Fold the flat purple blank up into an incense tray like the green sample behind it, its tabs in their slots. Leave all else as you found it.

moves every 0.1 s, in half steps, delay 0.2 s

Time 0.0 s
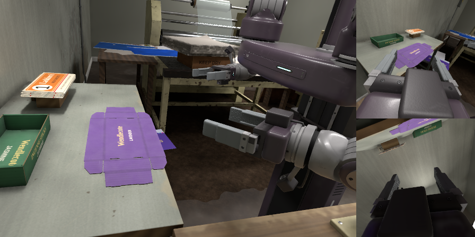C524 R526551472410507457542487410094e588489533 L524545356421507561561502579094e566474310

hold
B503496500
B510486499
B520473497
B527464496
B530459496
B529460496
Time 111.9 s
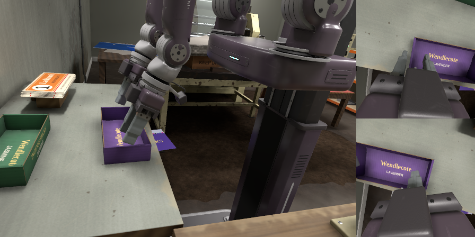C524 R461569424463589472433496575000e496450448 L476572377460591486467500594044e510451386

R513504464501462506500
R511508463499462504500
R510510465499464504500
R510512465501464506500
R509514463501464506500
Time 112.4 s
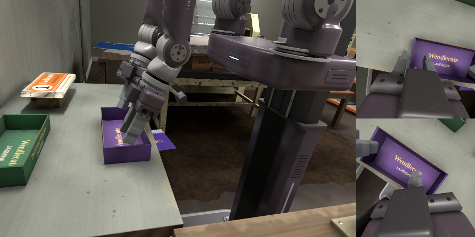C524 R464569415470587462414492550000e496452446 L476572377460591486467500594044e510451386

R509516463499462504500
R509516463499462504500 L503502500500500500490
R507514465501464506500 L509518495500502500500
R507514465501464506500 L516536490500504500493
R509518466501464506500 L513544493
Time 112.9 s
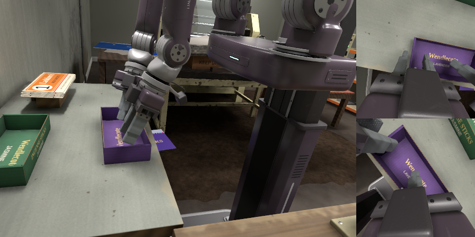C524 R466573404481587454402487516000e493457441 L476572377460591486467500594041e510452386

R508520468499466504500 L511546499499500502494
R508528471499474504500 L506534502
R507532475500486503500 L503520502
R508530481 L504508501
R507526488 L503500500500500500488
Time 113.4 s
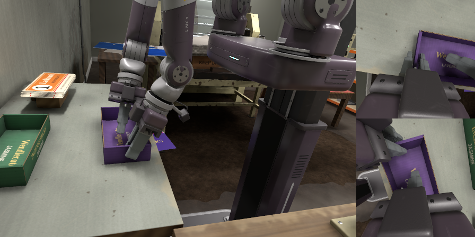C524 R468580394493586450403482482000e490464436 L478584376460590486468501595020e507462385

R505520494
R502514497
R501512498
R501516498
R501518498 L502498501
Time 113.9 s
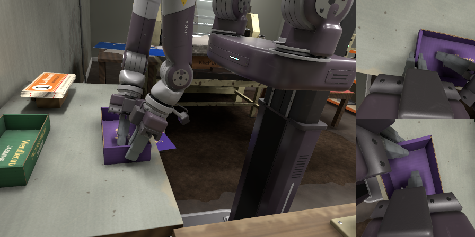C524 R469586390494587450404482480000e490471433 L478585376460591486468501595010e506463385

hold
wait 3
L502494501
L502490501
L502486501
R501518498500500500500 L502484501
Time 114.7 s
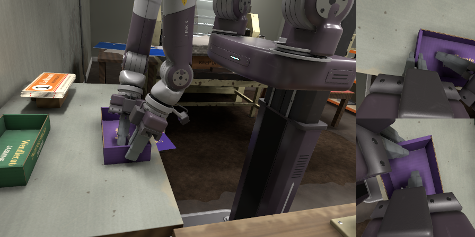C524 R469586390494586450404481480000e490471433 L478585376460590486468501595010e506463384

L500482503
hold
R503518500
hold
hold
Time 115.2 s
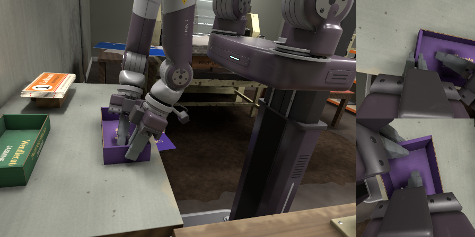C524 R469586390494586450404481480000e490471433 L478584376460591486468501595011e507463384

L502494501500500500519
R503516500 L502498501
R504508498 L502500501
R503498500501500498510 L502498501501500498505
R503478505501500498507 L510478503
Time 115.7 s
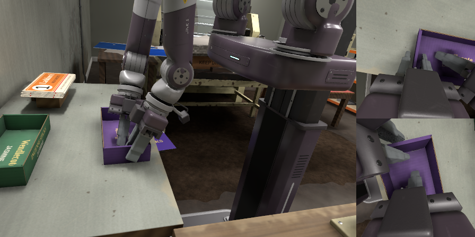C524 R469586390493586450404481480000e490471433 L479584376460590486468501595029e507463384

R503456515 L522454507500500500506
R501430524497500500505 L537432511
R503420535497500500521 L547422509499500502506
R508424547 L553420501
R512432558501500498515 L555426495498500499503
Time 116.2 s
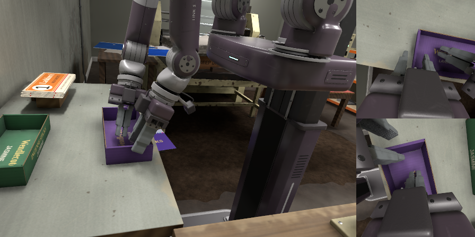C524 R469577393494586450404482480011e491462436 L483575377460591486468501595040e511453386

R516438566 L552436493
R518442568500500500510 L545448492
R517452562 L527470496
R516462551
R509478530
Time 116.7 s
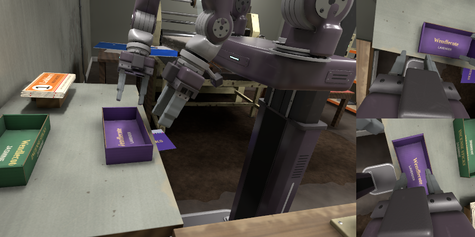C524 R472559409494586450404481480050e494443449 L496556376460590486468501595049e526435385

hold
R502500501
hold
hold
hold
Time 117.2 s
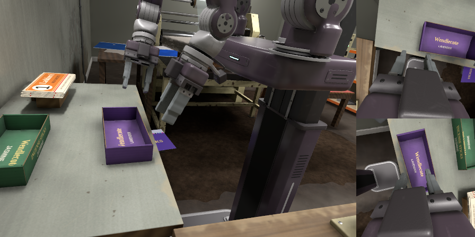C524 R474554416494586450404481480050e496438454 L497555376460591485468501595049e527434385

hold
hold
R502498501
hold
hold
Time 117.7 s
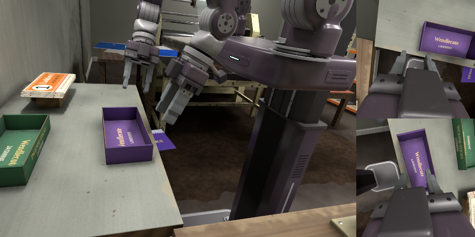C524 R474554416494586450404481480050e496438454 L497555376460591485468501595049e527434385

hold
R502498501
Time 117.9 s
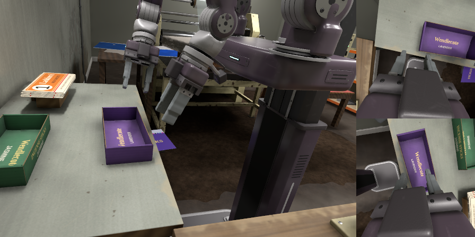C524 R474554416494586450404481480050e496438454 L497555376460591485468501595049e527434385

done
